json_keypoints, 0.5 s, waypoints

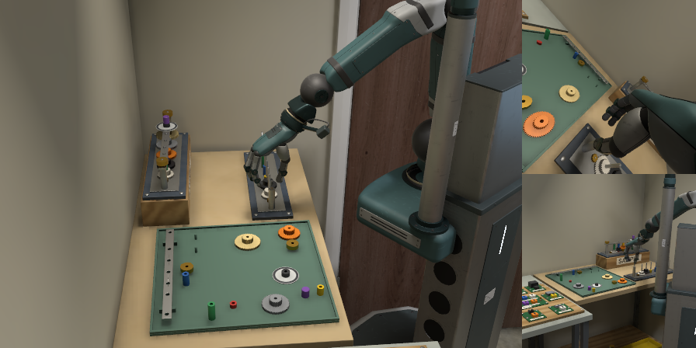R 255 376 904, 0 -1 -100, 48 88 0, 34, tips 15 22 124, 24 71 125, 6 71 125. Base. Camera -689 1231 1641, 65 -57 -49, -66 -75 0
{"arm": {"points": [254.5, 376.9, 1024.3, 241.9, 352.5, 904.5, 267.9, 399.6, 904.2], "thumb": [15.2, 22.4, 124.3], "index": [24.1, 71.0, 125.1], "middle": [6.4, 71.4, 125.1]}, "base": [0.0, 0.0, 0.000]}

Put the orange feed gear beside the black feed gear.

{"arm": {"points": [164.9, 400.2, 1003.1, 156.8, 374.5, 883.1, 172.3, 426.2, 883.1], "thumb": [15.5, 22.0, 124.5], "index": [24.0, 70.7, 125.1], "middle": [6.4, 71.5, 125.1]}}
